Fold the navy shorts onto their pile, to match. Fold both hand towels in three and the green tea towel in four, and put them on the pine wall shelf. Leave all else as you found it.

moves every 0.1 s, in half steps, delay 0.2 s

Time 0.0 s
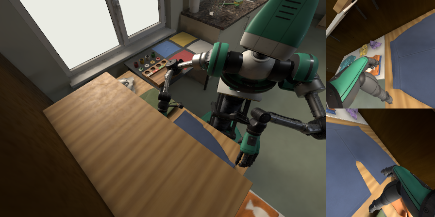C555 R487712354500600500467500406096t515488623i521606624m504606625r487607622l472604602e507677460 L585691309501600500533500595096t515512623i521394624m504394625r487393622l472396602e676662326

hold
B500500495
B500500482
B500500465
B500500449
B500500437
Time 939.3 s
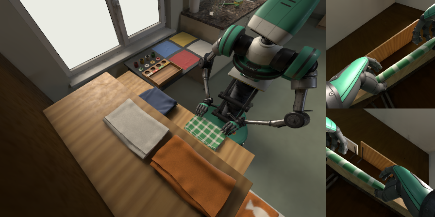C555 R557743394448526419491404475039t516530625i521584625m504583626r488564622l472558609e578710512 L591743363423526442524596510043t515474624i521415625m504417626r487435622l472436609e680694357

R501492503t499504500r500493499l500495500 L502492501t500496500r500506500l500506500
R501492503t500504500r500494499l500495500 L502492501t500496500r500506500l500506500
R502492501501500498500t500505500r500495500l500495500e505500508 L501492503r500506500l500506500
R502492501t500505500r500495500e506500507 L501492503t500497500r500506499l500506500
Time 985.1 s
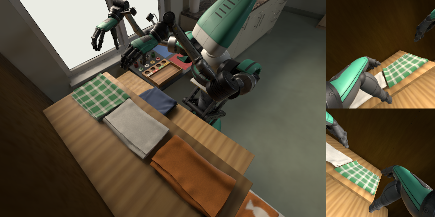C555 R424603415483588456448454428096t515488623i521605624m504606626r487606622l473602604e461642498 L462603379458588480568545558096t515512623i521396625m504394625r487393622l472397603e552610348

R509482510 L520482499501500498500e520478499
R509482510502500501500 L520482499e520480499
R509482510 L519482501e520480499
R507486509503500499500 L516484502e517482500
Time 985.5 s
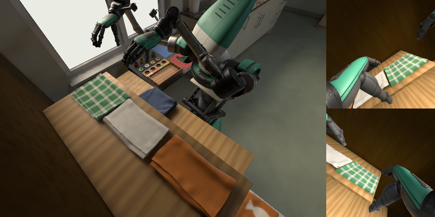C555 R425600417484589457447455428096t515487623i521606624m504606626r487607622l472604602e461640497 L466600379458589480568545558096t515512623i521394624m504394625r487393622l472397603e556606347

R506488507 L513488500e515484499
R503492503 L508492501e513486500
R501496503 L504496500e509492499
hold
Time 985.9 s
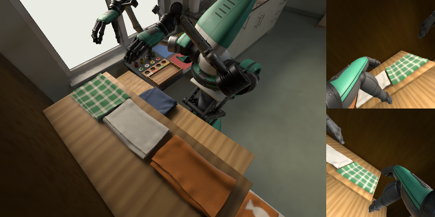C555 R427597418484589458447456427096t515487623i521606624m504606626r487607622l472604602e461638496 L469597379458589481568545558096t515512623i521394624m504394625r487393622l472397603e559602347

hold
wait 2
B498501500
B491504502
B480509504
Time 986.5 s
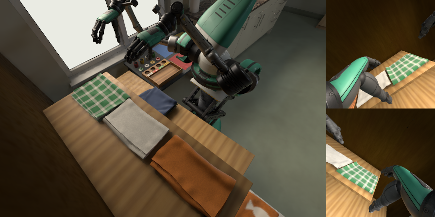C555 R427597418484589458447457427096t515487623i521606624m504606626r487607622l472604602e461638496 L469597379459589481568544558096t515512623i521394624m504394625r487393622l472397603e560602347

L510496502502500501500 B468515507
B458520509
B449524511
B443526512
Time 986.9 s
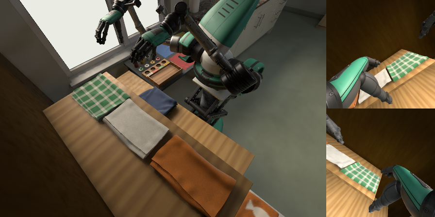C555 R439598419485589458448457426096t515487623i521606624m504606626r487607622l472604602e472638498 L482598381459589481567544560096t515512623i521394624m504394625r487393622l472397603e574602350

B439528512
B437529513
B437529513
B441527512
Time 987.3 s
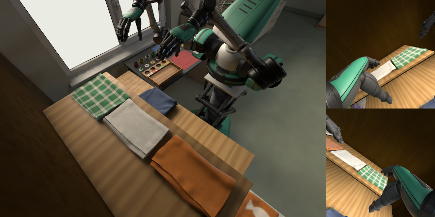C555 R462597421486589457450457425096t515487623i521606624m504606626r487607622l472604602e496638501 L507597384460589479565544562096t515512623i521394624m504394625r487393622l472397603e603602357

B447524511
B455521510
B464517508
B475512505
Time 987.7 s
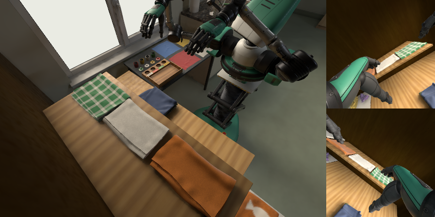C555 R489597424487589457453456423096t515487623i521606624m504606626r487607622l472604602e517638505 L534597389460589478563544564096t515512623i521394624m504394625r487393622l472397603e629602364

B487506502
hold
hold
hold
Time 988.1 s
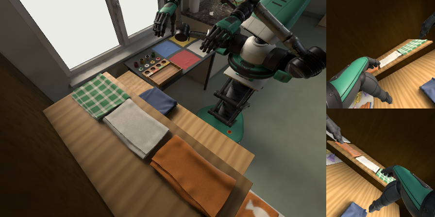C555 R499597426488589457454456423096t515487623i521606624m504606626r487607622l472604602e524638506 L545597391460589477562544565096t515512623i521394624m504394625r487393622l472397603e636602367

hold
hold
hold
hold
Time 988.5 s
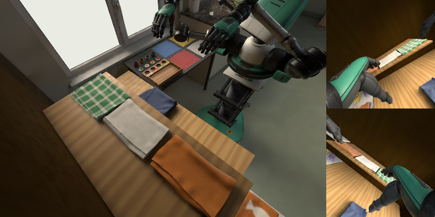C555 R497597425488589457454457423096t515487623i521606624m504606626r487607622l472604602e524638506 L543597390461589478562544565096t515512623i521394624m504394625r487393622l472397603e636602367

R496502499 L496502499
hold
hold
hold
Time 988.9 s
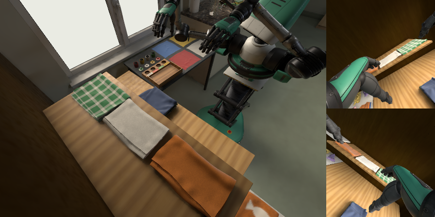C555 R497597425488589457454457423096t515487623i521606624m504606626r487607622l472604602e524638506 L543598390461589478562544565096t515512623i521394624m504394625r487393622l472397603e636602367

hold
hold
hold
hold
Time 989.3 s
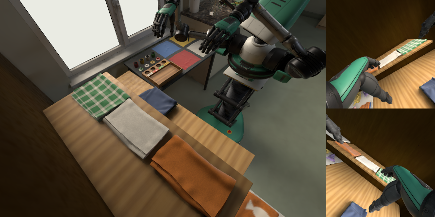C555 R497597425488589457454456423096t515487623i521606624m504606626r487607622l472604602e524638506 L543597390460589478562544565096t515512623i521394624m504394625r487393622l472397603e636602367

hold
hold
hold
hold
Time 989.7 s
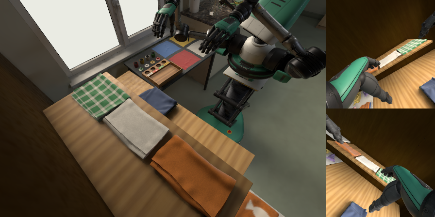C555 R497597425488589457454456423096t515487623i521606624m504606626r487607622l472604602e524638506 L543597390461589478562544565096t515512623i521394624m504394625r487393622l472397603e636602367

hold
hold
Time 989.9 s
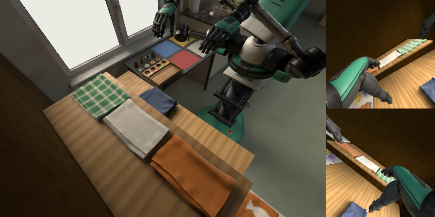C555 R497597425488589457454456423096t515487623i521606624m504606626r487607622l472604602e524638506 L543597390461589478562544565096t515512623i521394624m504394625r487393622l472397603e636602367

hold
hold
hold
hold
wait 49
done
